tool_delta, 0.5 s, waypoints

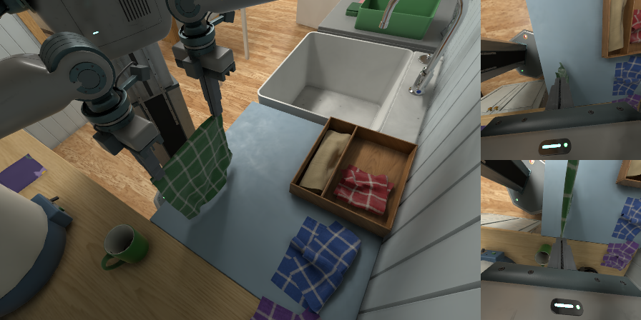R -229 419 286, 1 100 0, 83 0 -55, 2. L -107 414 466, 0 100 0, 83 0 -55, 2. Base. Camera 669, -9 81 59, 99 11 0

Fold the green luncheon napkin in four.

R501500500500500500501 L501500500500500500498 B500500500
